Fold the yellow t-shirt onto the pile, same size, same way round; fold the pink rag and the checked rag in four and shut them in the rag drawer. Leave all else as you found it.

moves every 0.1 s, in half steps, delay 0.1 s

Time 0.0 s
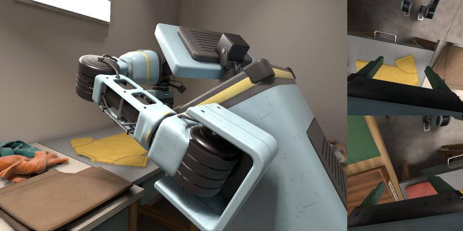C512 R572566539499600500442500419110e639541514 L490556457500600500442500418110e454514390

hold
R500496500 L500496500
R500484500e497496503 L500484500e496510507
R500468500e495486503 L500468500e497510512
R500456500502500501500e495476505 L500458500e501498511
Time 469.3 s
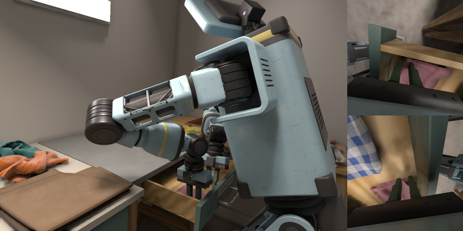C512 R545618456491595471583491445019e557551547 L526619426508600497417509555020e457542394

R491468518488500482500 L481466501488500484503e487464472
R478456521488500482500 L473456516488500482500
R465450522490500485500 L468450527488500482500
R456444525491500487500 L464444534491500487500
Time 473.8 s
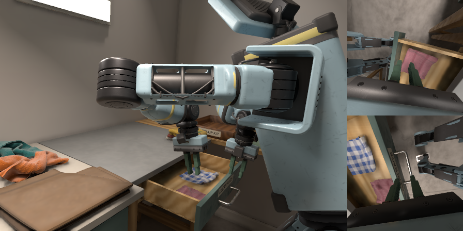C512 R566600447490599504583511446028e556526519 L524591427520597489419523554020e472515372

R512538495
R507534496
R503530497
R501516498
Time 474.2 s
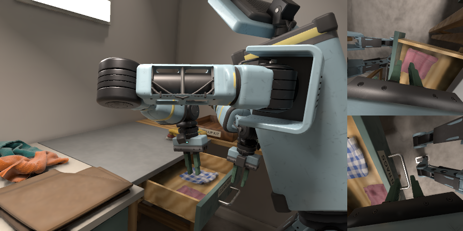C512 R568608446491599505583510446028e556532516 L524591427520597489419523554020e472515372

hold
R500500500
hold
R500502500
R499510502502500501500
R498522501
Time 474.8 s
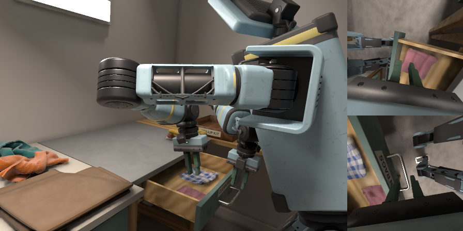C512 R568610446491599505583510446028e556534516 L524591427520597489419523554020e472515372

R497532503
R497538503
R497542503
R498540501e503516495
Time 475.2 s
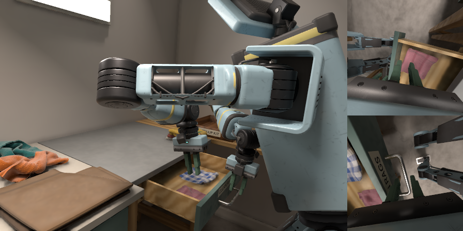C512 R567617447491599506583511446028e557537515 L524591427520597489419523553020e472515372

R498534501e502512494
R498526501
R499516502
hold
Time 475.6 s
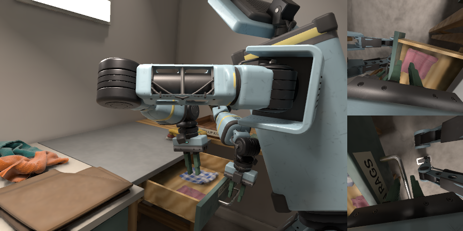C512 R567624447491599506583511446028e558541515 L524591427520597489419523553020e472515372

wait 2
R500498500500500500492
hold
R500500500500500500492
R500500500500500500492
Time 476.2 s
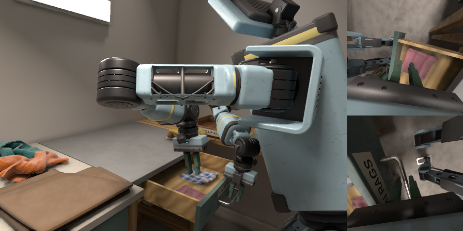C512 R567624447491599506583511446020e558541515 L524591427520597489419523554020e472515372

hold
R500500500500500500495
hold
R498500499500500500496
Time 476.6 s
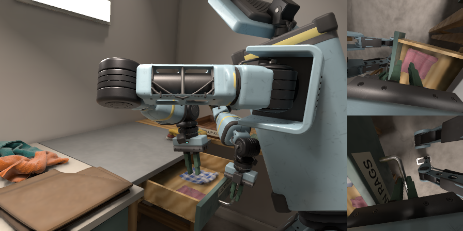C512 R567624447491599506584511446011e558541515 L524591427520597489419523553020e472515372

R498500499500502500500
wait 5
R493500504501506502500
R485500508501508504500
R476500514502508507500
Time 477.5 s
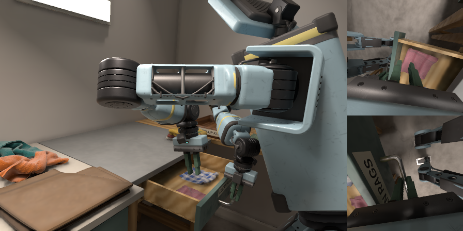C512 R567624447491599506584511447011e558541515 L524591427520597489419523554020e472515372

R468500518506506510500
R463500523507506512500
R462502525507506512500
R460502526509506513500
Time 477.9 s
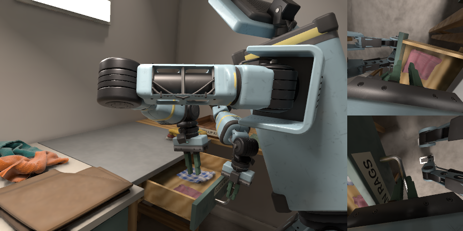C512 R563624450486599508583516446011e558540516 L524591427520597489419523554020e472515372

R457502528509506513500
R455502529511506513500
R454502531511506513500e494486498
R454502531510506515500e492486498
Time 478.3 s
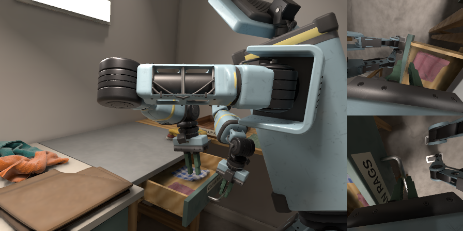C512 R557624454480597513582524447011e558538516 L524591427520597489419523554020e472515372

R452502533510506515500
R451502535510504515500
R449500536510504515500
R451500537510506515500
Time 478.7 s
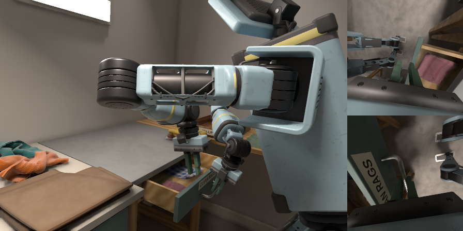C512 R549624459471594517579534449011e557535517 L524591427520597489419523554020e472515372

R453500535512506516500
R451500537512506516500
R451500537510506515500e506504508
R453500537510506515500e513514514
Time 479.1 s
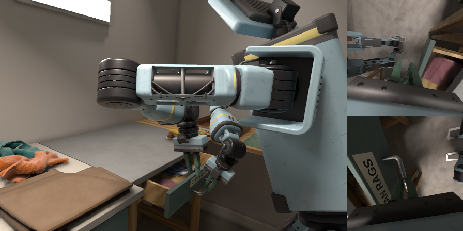C512 R541623464463590523576543451011e556534517 L524591427520597489419523554020e472515372

R455500536510506515500e510512511
R455500536510506515500e505506505
R455500536511506513500e510510509
R457500536509506513500e517518515
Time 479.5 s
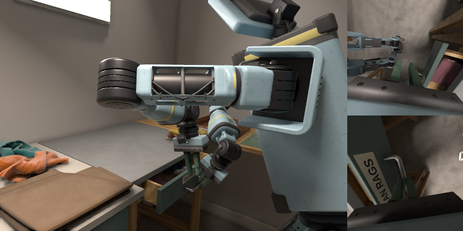C512 R533623469456585528572552454011e558535519 L524591427520597489419523554020e472515372

R460500535509506513500e513516512
R462500533509506513500e510512509
R465500532507506512500e510512509
R467498530507506512500e510514509
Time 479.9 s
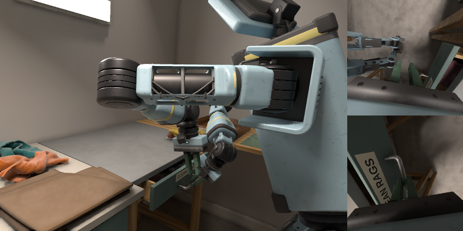C512 R527623473450581532568559457011e560538521 L524591427520597489419523554020e472515372

R469498529508506510500e511514507
R474500528506506510500
R477500525504508509500
R484500521
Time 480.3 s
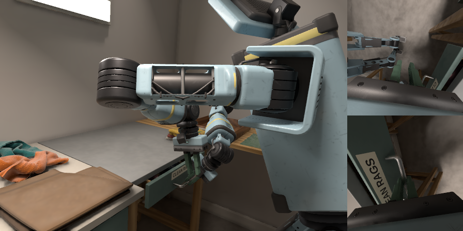C512 R523623476446577534565564459011e562540522 L524590427520597489419523554020e472515372

R489500518503506503500
hold
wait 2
R487500517
R484500521
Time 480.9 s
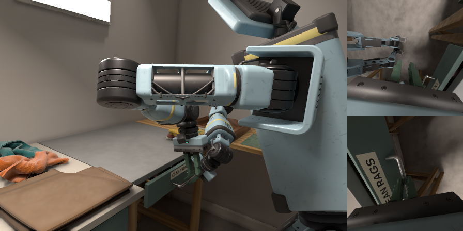C512 R522623476446577535565564459011e562540522 L524591427520597489419523554020e472515372

R484500523
R484500521
R484500521
R484500523
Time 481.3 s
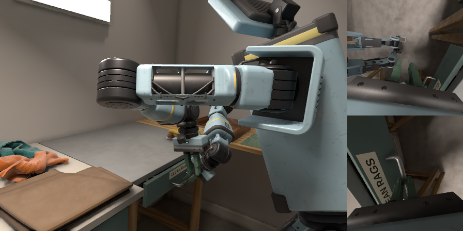C512 R520623477446577535565564459011e562540522 L524591427520597489419523554020e472515372

R484500523
R484498523
R484498523
R484498523
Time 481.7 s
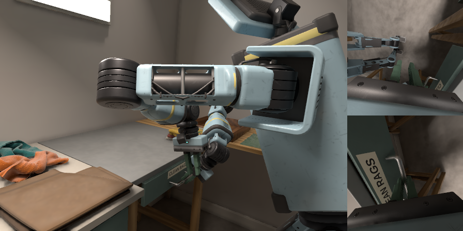C512 R519623478446577535565564459011e562539523 L524591427520597489419523554020e472515372

R484498523
R484498523
R484498523
R486498523
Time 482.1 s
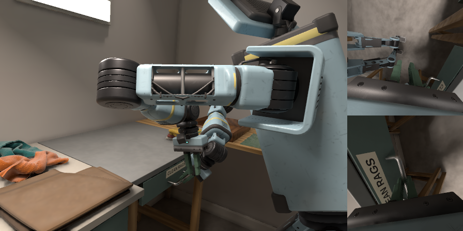C512 R517623479446577535565564459011e562539523 L524591427520597489419523554020e472515372

R486498523
R481498524
R478498527
R499502502500500500500
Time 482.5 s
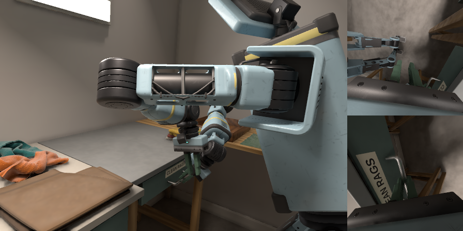C512 R517623480447577535565564459011e562539524 L524590427520597489419523554020e472515372

hold
hold
hold
hold
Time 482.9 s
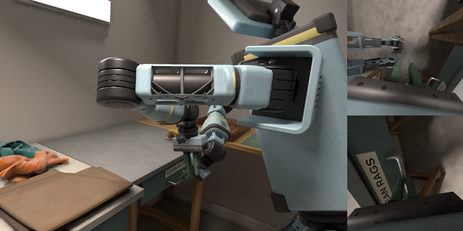C512 R517623480447577534566563459011e562539524 L524591428520597489419523554020e472515372

hold
R499502502499502502519
hold
hold
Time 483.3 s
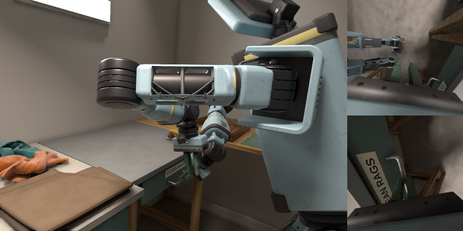C512 R517623480446577534565564459013e563539524 L524591427520597489419523553020e472515372

R500500500
R500498500
hold
R502496499
R505492497
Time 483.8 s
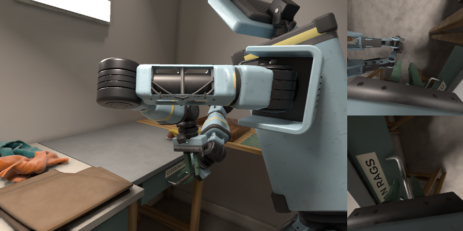C512 R516623480446577534565564459030e563539524 L524591427520597489419523554020e472515372

R508488494
R513482491
R516474488
R521466485e492482500
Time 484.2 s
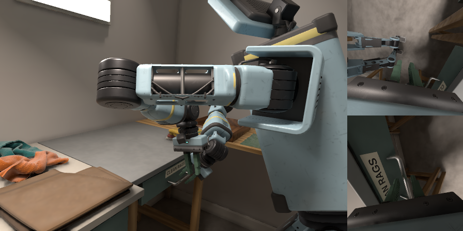C512 R518621479446577534565564459030e563538524 L524591427520597489419523554020e472515372

R527462484499500498500
R534458482494502490500
R538454483490504485500
R542448489485502479500
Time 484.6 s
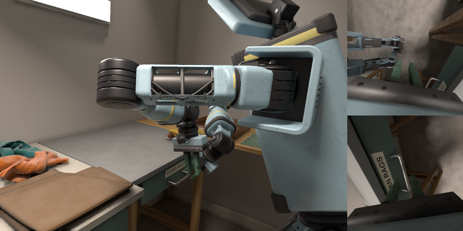C512 R524613475449579533567561457030e562534525 L524591427520597489419523554020e472515372

R545446495482500474500
R543444501483500473500e524452544
R544446508483500473500e528450543
R541448511483500473500
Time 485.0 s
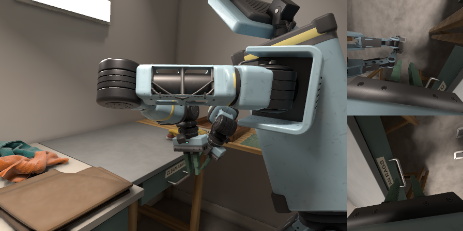C512 R534601474464590523575543450030e566526533 L524591427520597489419523553020e472515372

R536454512482500474500
R532460513483500477500
R526470511487500480500
R517480507491500487500
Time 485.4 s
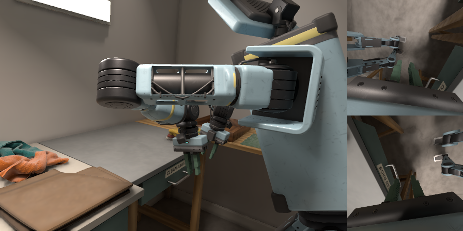C512 R542591476482598511582521446030e573518542 L524591427520597489419523554020e472515372

R509488505494500492500
hold
hold
R500500500
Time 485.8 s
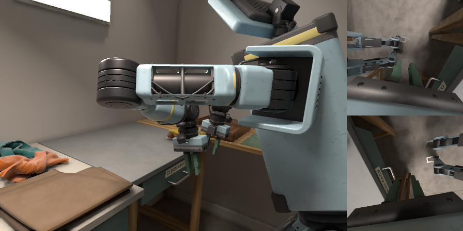C512 R544588478489599506583513445030e577516545 L524591427520597489419523553020e472515372

hold
hold
hold
hold
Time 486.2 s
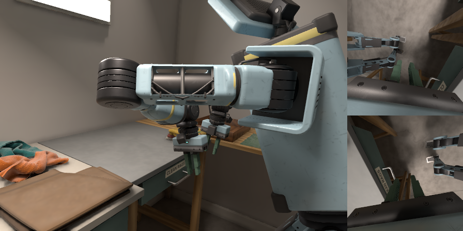C512 R544588478489599506583513445030e577516545 L524591427520597489419523553020e472515372

hold
hold
hold
hold
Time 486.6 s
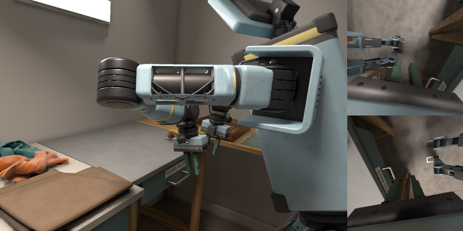C512 R544588478489599506583513445030e577516545 L524591427520597489419523554020e472515372

done
